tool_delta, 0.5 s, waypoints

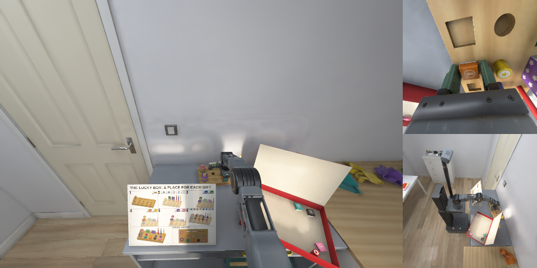R 160 762 638, 0 100 0, -16 0 99, 42. Base. Camera 808, 0 53 85, 100 0 0

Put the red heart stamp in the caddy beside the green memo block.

R499499480500500501497 B500500500
